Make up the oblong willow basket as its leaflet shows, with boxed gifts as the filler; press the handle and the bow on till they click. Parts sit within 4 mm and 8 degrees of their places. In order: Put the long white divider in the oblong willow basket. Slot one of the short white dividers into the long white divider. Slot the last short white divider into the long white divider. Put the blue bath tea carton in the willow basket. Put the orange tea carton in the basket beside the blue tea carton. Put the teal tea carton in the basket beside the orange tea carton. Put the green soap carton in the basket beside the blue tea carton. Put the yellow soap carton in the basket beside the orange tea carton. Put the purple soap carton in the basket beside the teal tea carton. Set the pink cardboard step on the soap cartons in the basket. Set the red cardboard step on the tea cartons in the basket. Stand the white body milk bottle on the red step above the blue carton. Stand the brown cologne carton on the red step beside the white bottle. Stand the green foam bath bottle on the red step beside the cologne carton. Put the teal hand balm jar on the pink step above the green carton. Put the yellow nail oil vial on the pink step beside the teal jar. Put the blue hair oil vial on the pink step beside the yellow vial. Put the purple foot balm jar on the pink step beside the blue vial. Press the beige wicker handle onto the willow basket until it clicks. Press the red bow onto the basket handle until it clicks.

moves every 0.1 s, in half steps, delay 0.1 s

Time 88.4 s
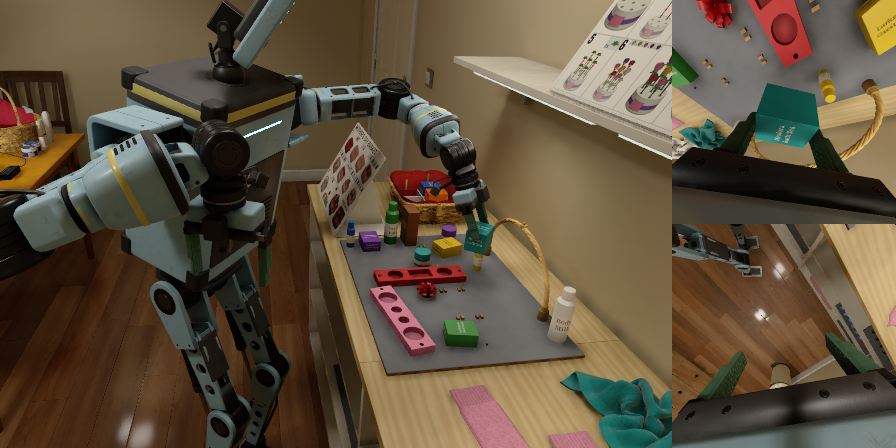C526 R463609425500600500596500472110e394579398 L603646547538590480547500588069e546576623

L490498626502428502500e468494560
L500498624500428500500e470500552
L506502627502428502500e471506548
L510498625502430500500e471506542
L508498625500430500500e474504534
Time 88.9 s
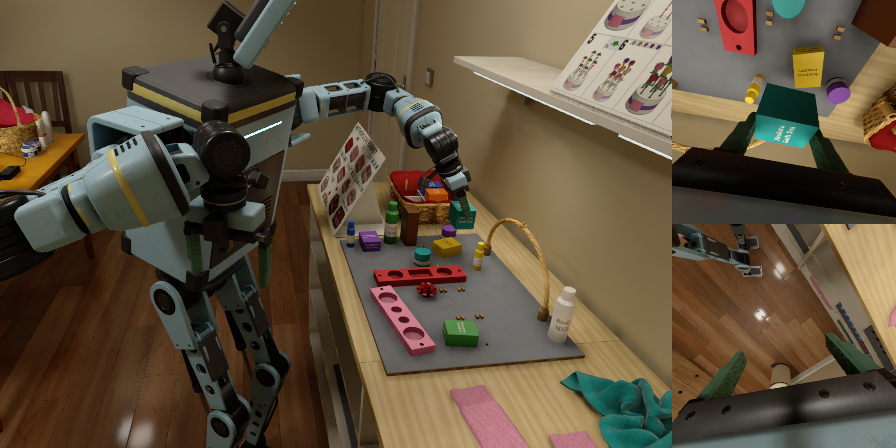C526 R463609425500600500596500472110e395579398 L600645581542591507483500598069e538576640

L506500625500428500500
L506498623502428500500
L504500623502430500500
L504498623500430500500
L502498620500430500500
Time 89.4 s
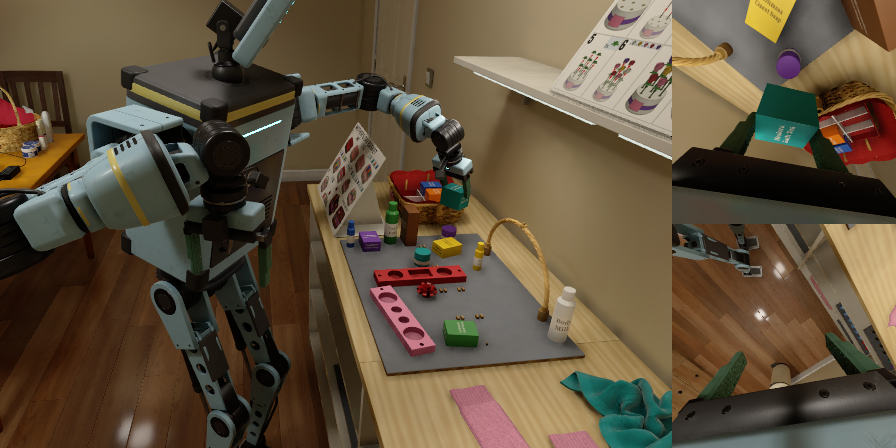C526 R463609425500600500596500472110e394579398 L601645614528591531425500566069e531578648

L502500618502430500500e496498506
L502500614502432500500
L503500608500436500500
L500508588500448500500
L500522562502462500500
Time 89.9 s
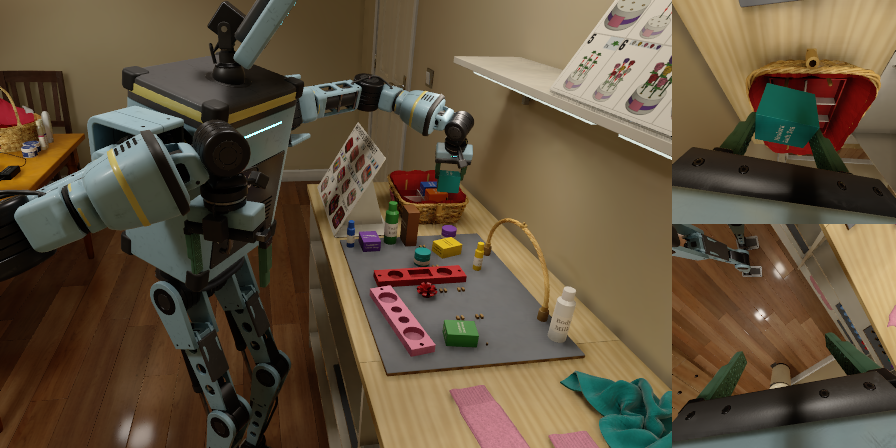C526 R463609425500600500596500472110e394579398 L602645643506591542401500514069e530579650

L502550534502478500500
L501578514500492500500
L500582504500498500500
L500564502
L500536500e507506488
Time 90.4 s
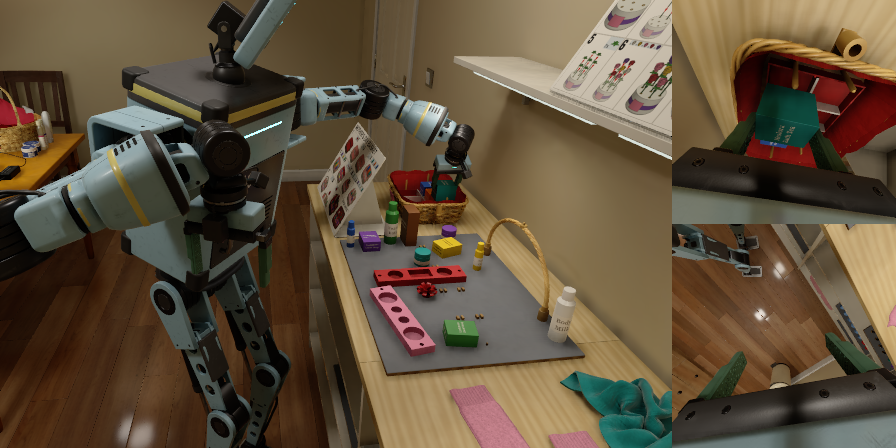C526 R463609425500600500596500472110e394579398 L602660655494591542401499488069e533584645

hold
hold
hold
hold
hold
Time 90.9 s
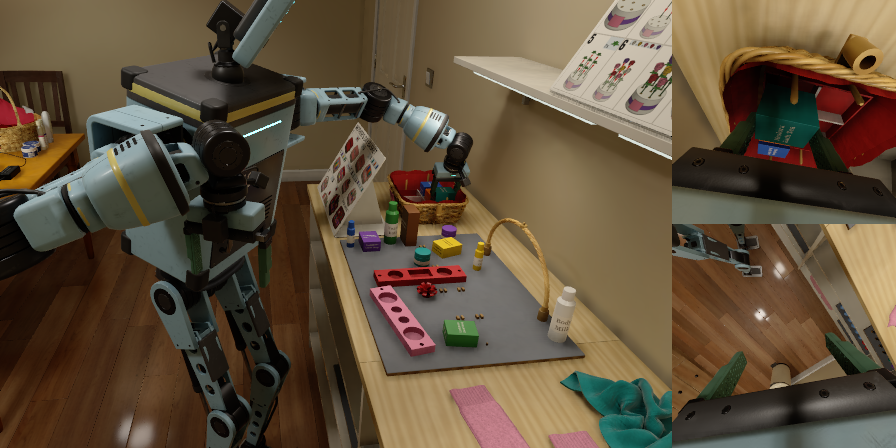C526 R463609425500600500596500472110e394579398 L601665655495591542401500488069e534585644

L500504498
L500512496
L500528496
L500538498
L500536500
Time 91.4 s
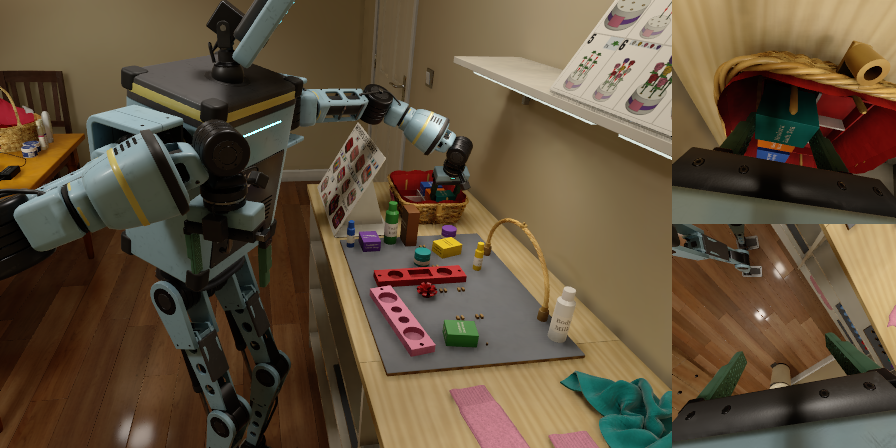C526 R463609425500600500596500472110e394579398 L602669655495591542401500488069e535586643

L500524500
L500512500
hold
hold
hold
L500502500500500500510
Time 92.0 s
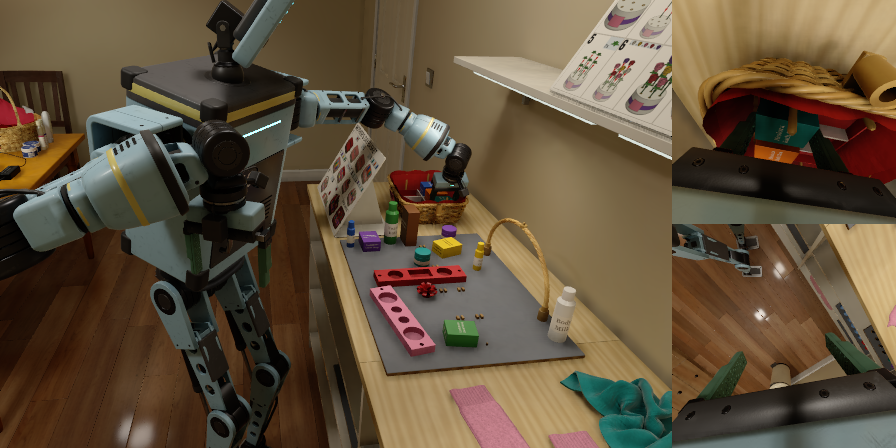C526 R463609425500600500596500472110e394579398 L602673655495591542401500488069e536589641

hold
hold
hold
hold
hold
L500478500
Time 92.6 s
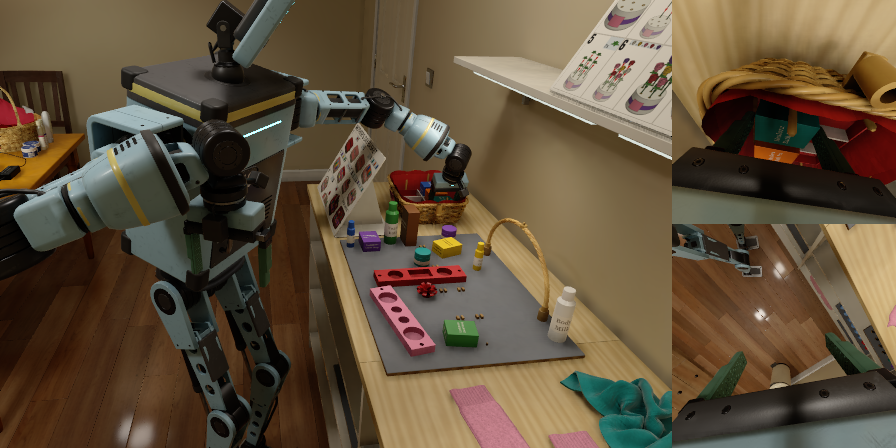C526 R463609425500600500596500472110e394579398 L602673655495591542401500488079e536589641

L500454502
L500438502
L498432498500502500500
L499436488498508500500
L499450478498518500504
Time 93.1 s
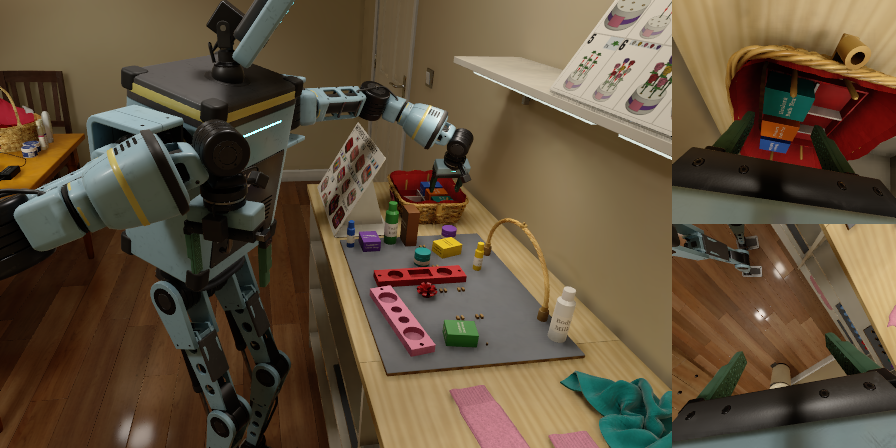C526 R463609425500600500596500472110e394579398 L602659654496591542401501490079e533584645

L497472454494538502500
L495488429492556501497e480486523
L492498415492568503500
L490502407490572503500
L490502405490572505500
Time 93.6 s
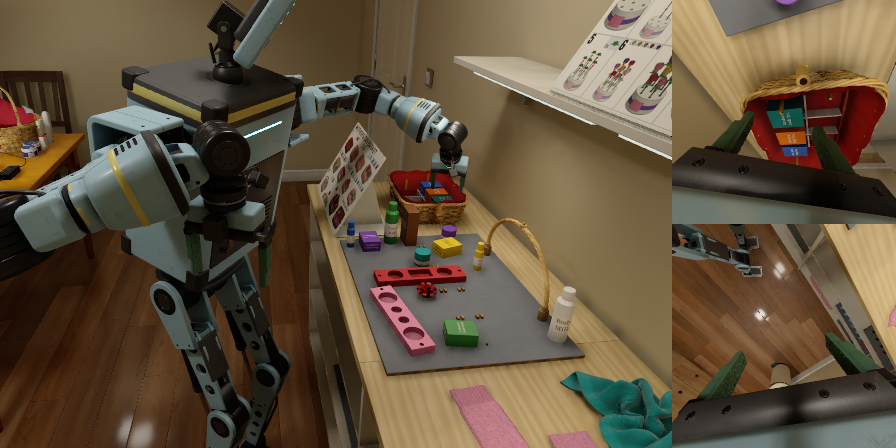C526 R463609425500600500596500472110e395579398 L600654638513593534407500536080e528581651

L488502405489574507500
L486502405491574507500
L484504405491574507500
L486506405493572510500e515494485
L486508405495572510500e522492477
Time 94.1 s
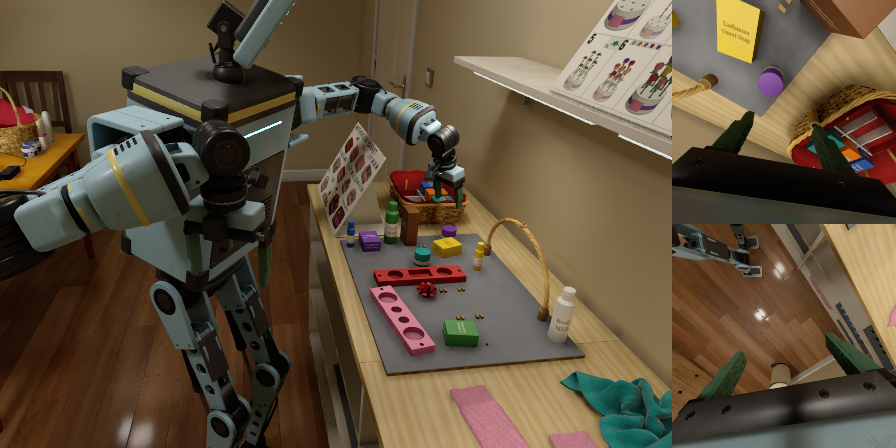C526 R463609425500600500596500472110e394579398 L597655612523596513451500587080e527581652

L484510405497574510500e526494472
L482510407497574512500
L482510407499574512500
L482508409501574510500
L480510408503574510500
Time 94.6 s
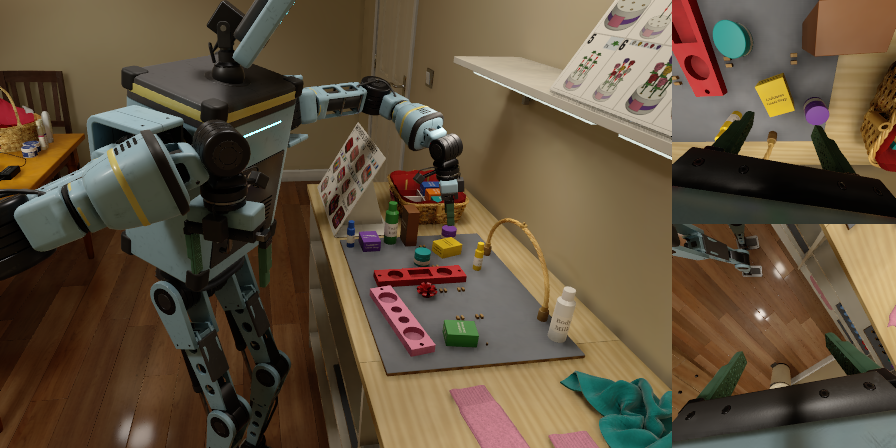C526 R463609425500600500596500472110e394579398 L593657586517599497518500598080e535580644

L482510411503574510500e538496440
L482508411505574510500e538496434
L482508411505574508500e537500430
L482510413508574507500e533504424
L484506413508574505500e529504420
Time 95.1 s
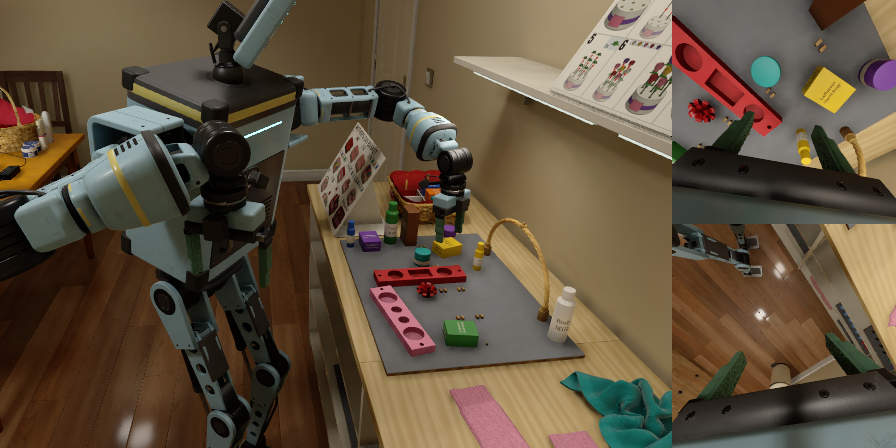C526 R463609425500600500596500472110e395579398 L588660562504600495577500563080e545580627

L484508413510572505500e526504416
L482512415510572505500e524508411
L484508415510574501500e518506411
L486508413510574499500e512506409
L486508413510574499500e506508406
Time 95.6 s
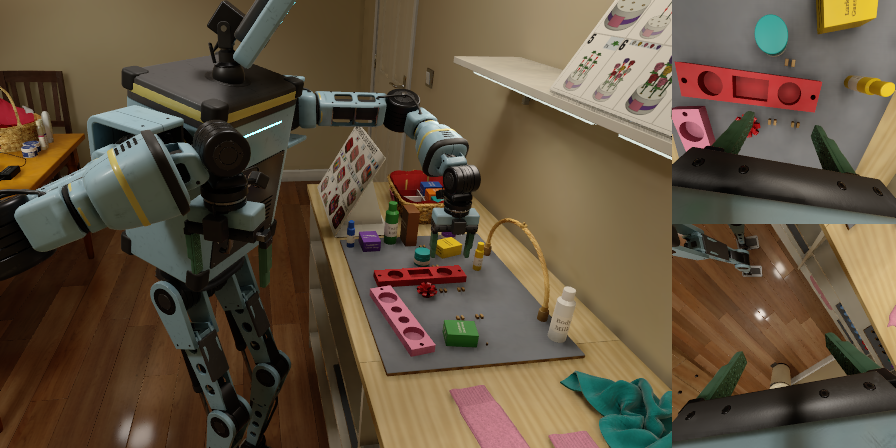C526 R463609425500600500596500472110e395579398 L584662541500600502600500506080e552581604

L486508413510574499500e500508408
L488508413508574495500e494508409
L488510413509574493500e490510411
L490508411509574493500e486510415
L490510411507574492500e481512419
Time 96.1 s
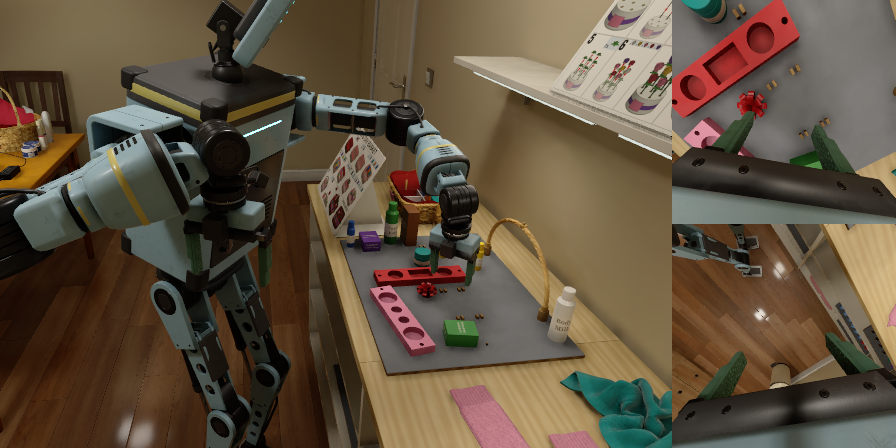C526 R463609425500600500596500472110e394579398 L580664514508599510576500435080e551583579

L490508409505574490500e479510424
L490506409505574490500e475510428
L486510411503572490500e474514434
L490506413501568490500e474512444
L492514435501552492500e477514458
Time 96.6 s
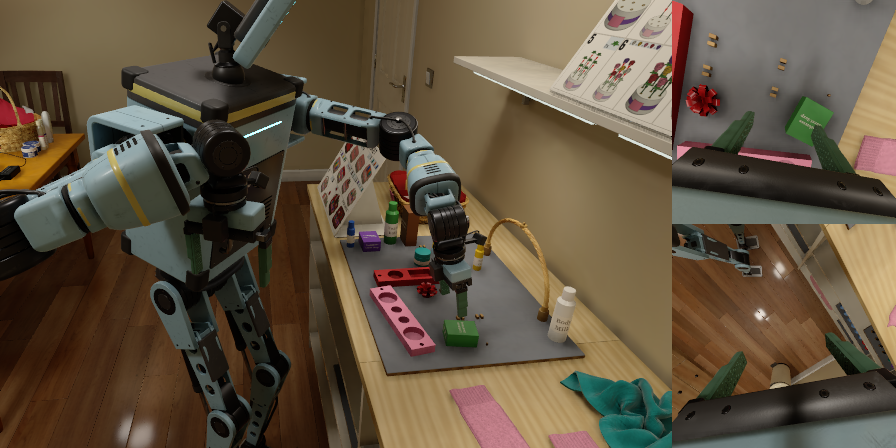C526 R463609425500600500596500472110e395579398 L577667492521598505524500403080e545587558

L495520458500534494500
L497512478498516496500
hold
hold
hold
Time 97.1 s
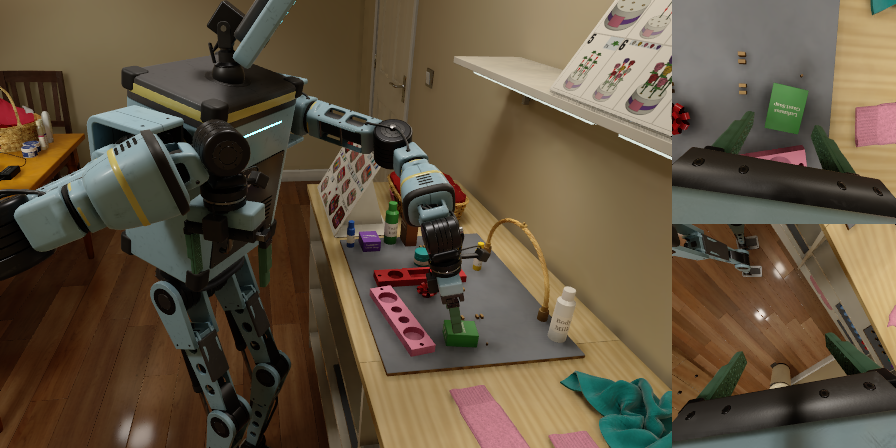C526 R463609425500600500596500472110e394579398 L576670482526597499496500400080e541590551

hold
L500508500
L500514498
L500518498
L500518500500500500485
L500524500
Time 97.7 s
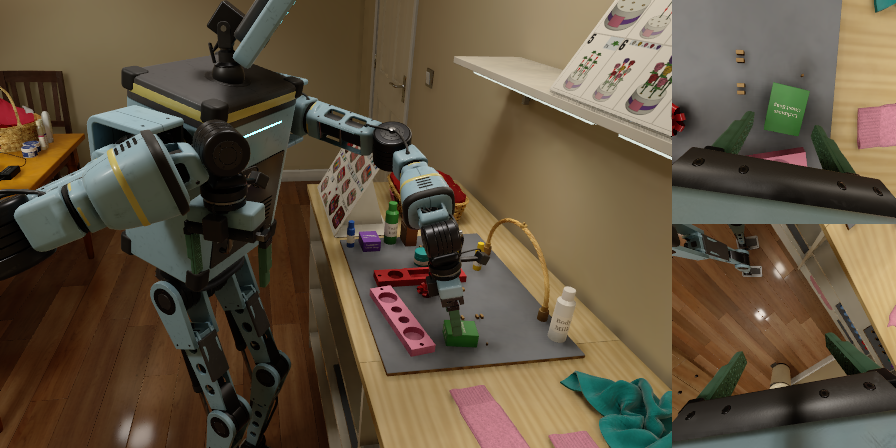C526 R463609425500600500596500472110e394579398 L576672482526597499496500400080e540592551

L500524500
L498516500
hold
hold
L500500500500500500486
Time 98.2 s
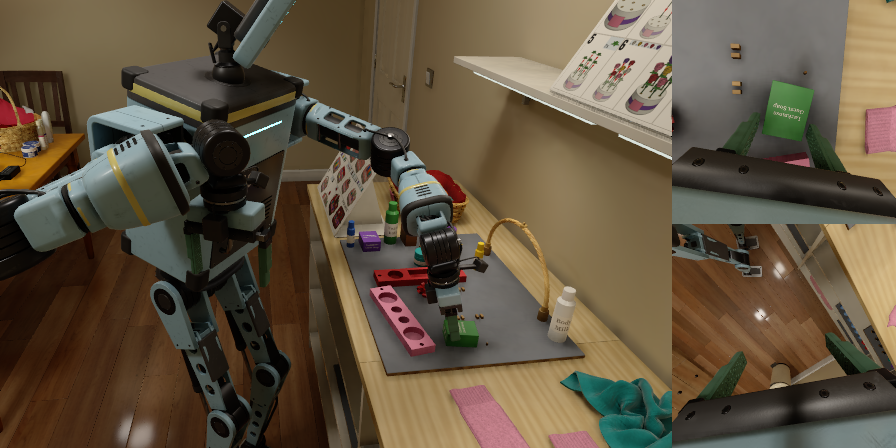C526 R463609425500600500596500472110e394579398 L576676482526597499496500400065e539595550

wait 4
L500500500500500500497
hold
hold
L502480502500498500500
L501460510500494500500
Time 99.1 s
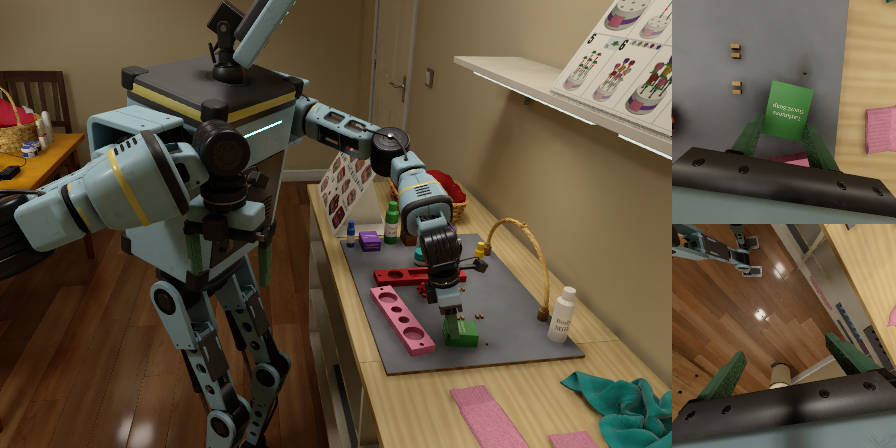C526 R463609425500600500596500472110e394579398 L576676482526597499496500400053e539595550

L504452530500482500500
L506460559500468500500
L510464587500454500500e534456566
L511464609500442500500e533454578
L510462621500434502500e530458586
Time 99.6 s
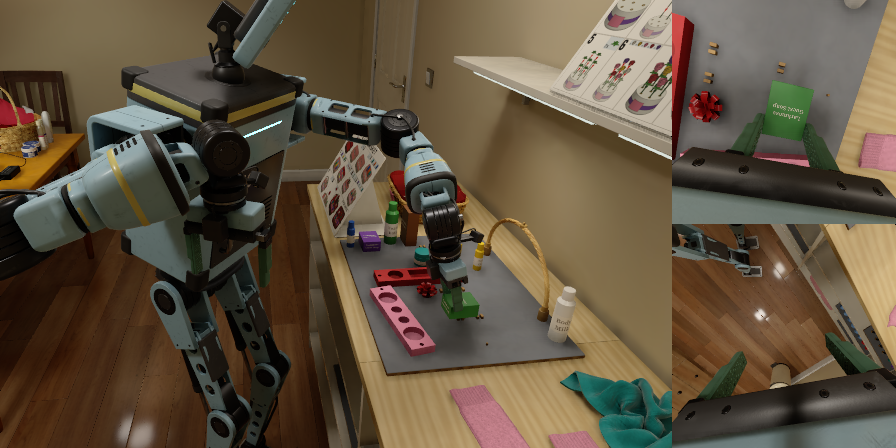C526 R463609425500600500596500472110e394579398 L578665496526596506524500403053e546586561

L510464623500432502500e524464590
L510466621502432500500e518470589
L510464621502432500500e512472591
L508464621502432502500e506474593
L510462623502430502500e500474594
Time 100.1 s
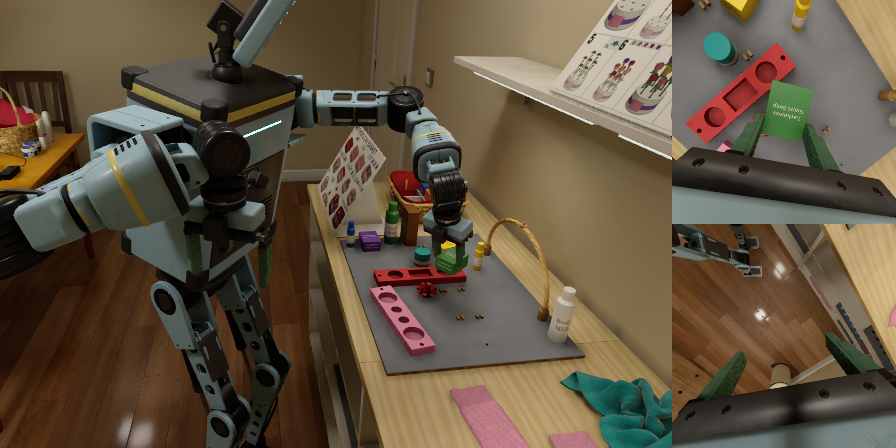C526 R463609425500600500596500472110e394579398 L580656526518597518573499431053e552576585

L508464623502432500500e494480594
L508464621502432500500e488482595
L508462619500432500500e482482595
L508466619500432502500e478488593
L508468619500432502500e472494588
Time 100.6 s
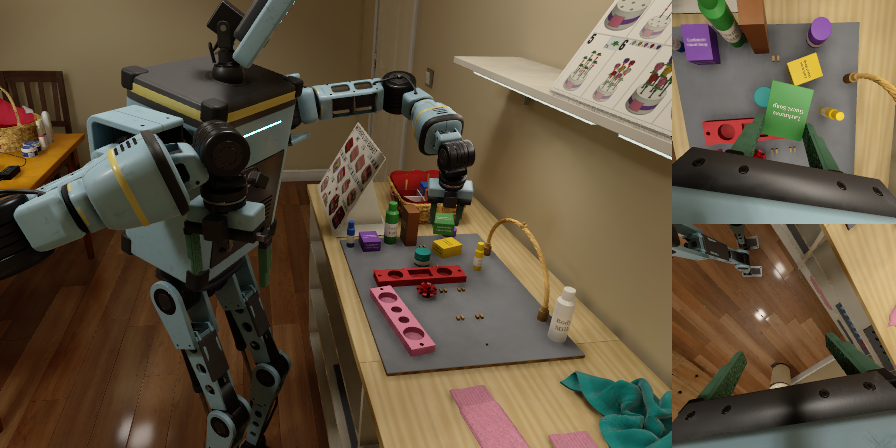C526 R463609425500600500596500472110e394579398 L582645561502597525600500495053e549570611

L508474619502432500500e468500584
L508482621502430500500e464506582
L506498621502430502500e465512574
L510498619500430500500e461512570
L510498619502430500500e460514563
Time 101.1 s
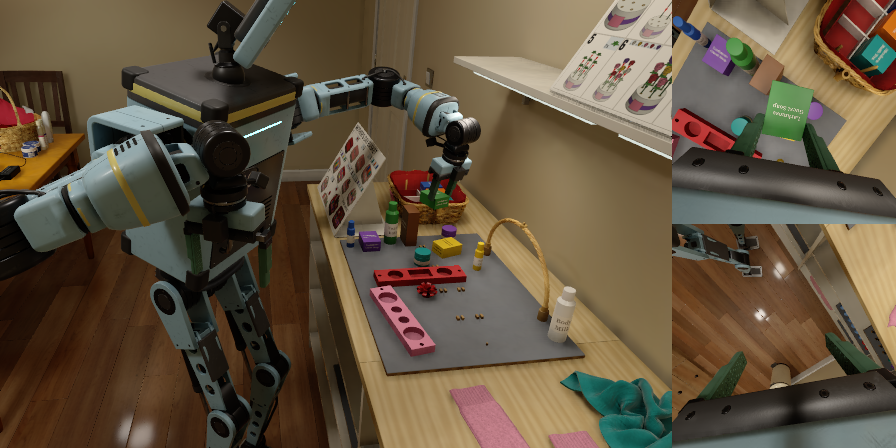C526 R463609425500600500596500472110e394579398 L584641594485597521583500557053e541571634

L508504619502430500500e460512555
L508512617502432500500
L512514615500432500500
L510520615500432500500
L511520609500436500500
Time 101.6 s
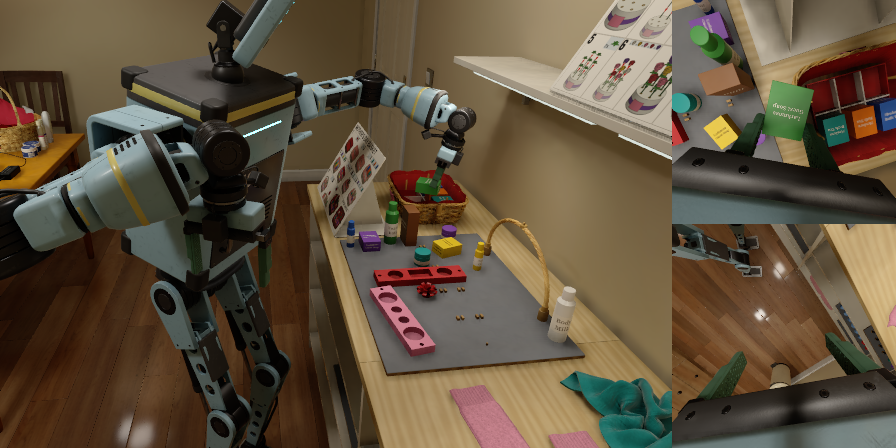C526 R463609425500600500596500472110e394579398 L586644626475597507531501595053e531575648

L510518597502442500500
L507512573502456500500
L507506547500472500500
L504504524500486500500
hold
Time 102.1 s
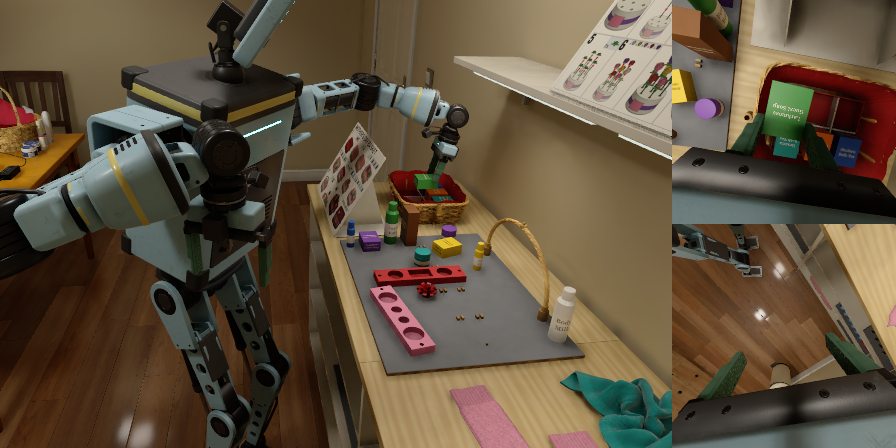C526 R463609425500600500596500472110e394579398 L588647646474596496489501599053e527579652

hold
L500498498502502498500
hold
L500500500500500500500
hold
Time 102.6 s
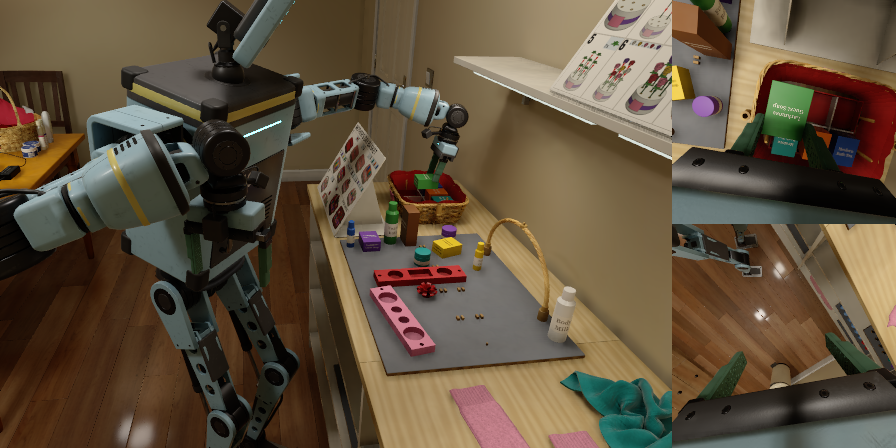C526 R463609425500600500596500472110e394579398 L588647646475597497489500599053e527579652

hold
hold
B498504500
B493510500
B488517501
B483523501
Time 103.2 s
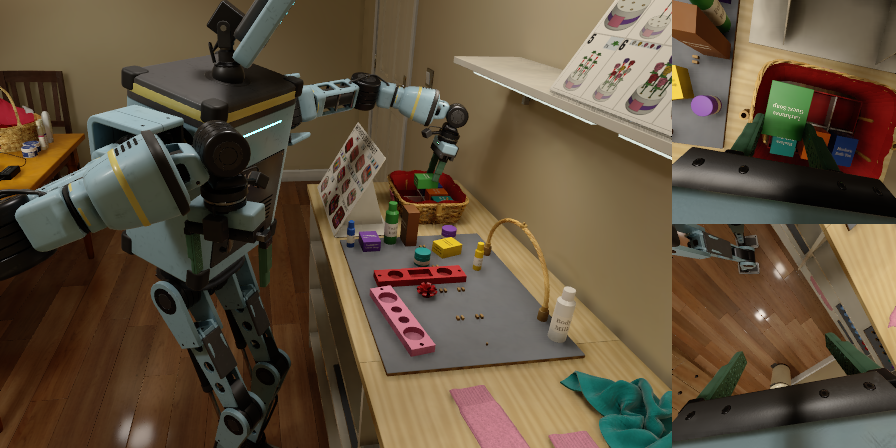C526 R463610426500600500596500472110e394579400 L588647648474597497489500599053e527579654

B480528501
B477532501
B476533501
B476533501
B478532501
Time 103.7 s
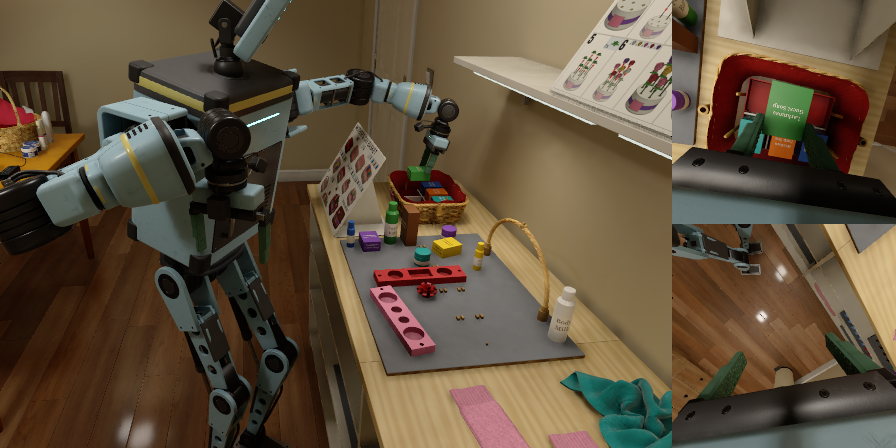C526 R460609445500600500596500472110e392579419 L584647668474597497488500599053e523579673

B480529501
B483524501
B487518500
B492511500
B497505500
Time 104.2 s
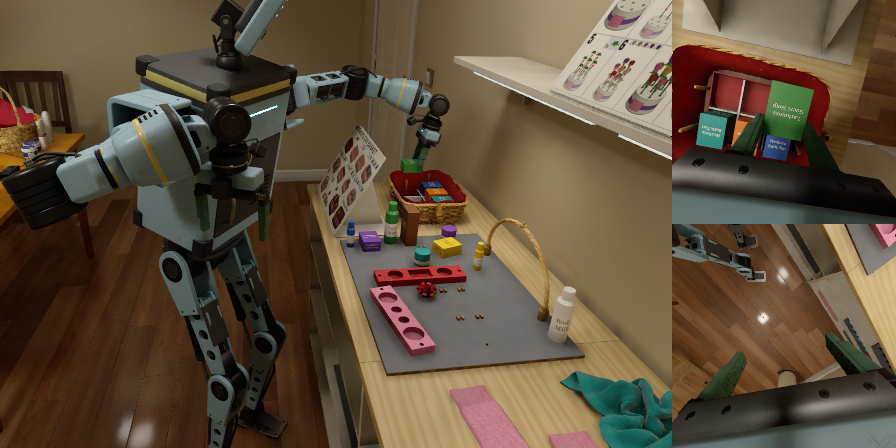C526 R458609462500600500596500473110e389579436 L581648685474597497488500599053e520579691

hold
hold
hold
hold
hold
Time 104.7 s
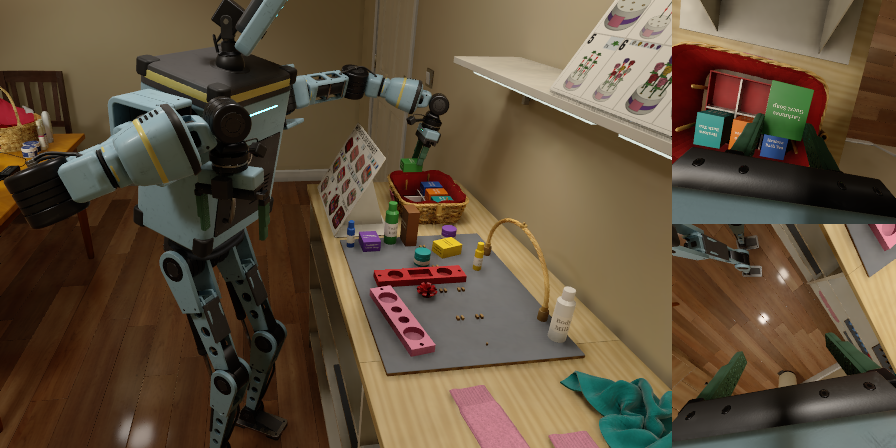C526 R458609464500600500596500473110e389579437 L581647687474597497488500599053e520579692

hold
hold
L500516500
L502532500
L502544500
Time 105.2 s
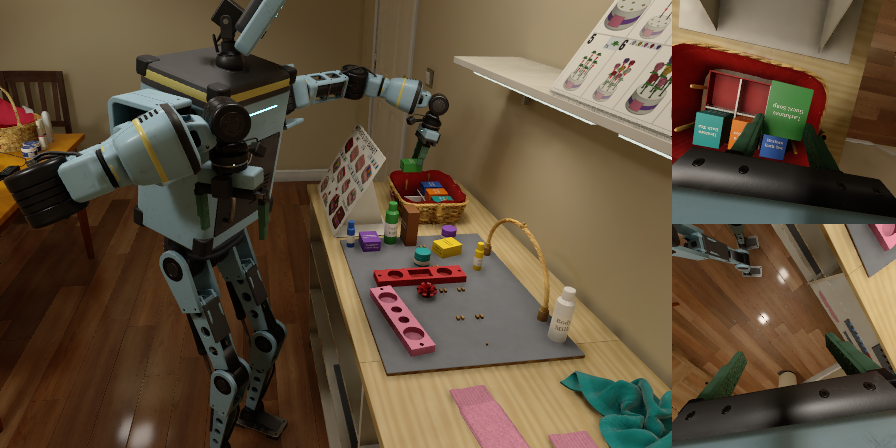C526 R458609464500600500596500473110e389579437 L581648687475597497488500599053e520579692

L502550500
L502554500
L500552500
L500546498
L500538500
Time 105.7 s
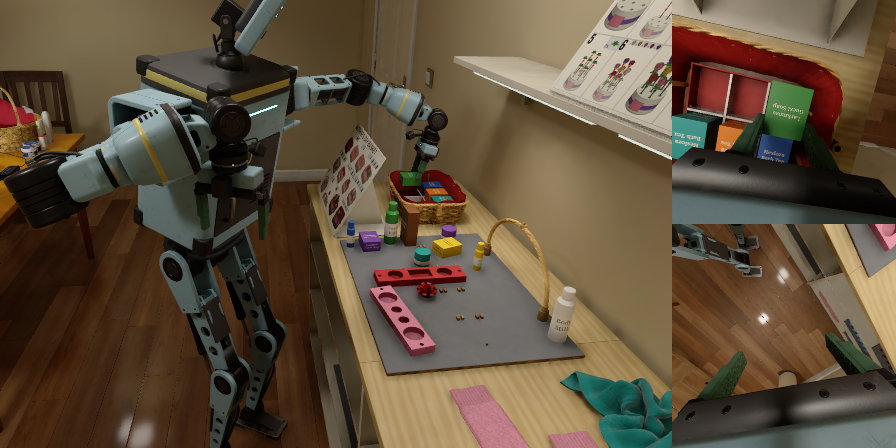C526 R458609464500600500596500473110e389579437 L582662687474597497488500599053e523583689

L500522500
hold
hold
hold
hold
L500504500
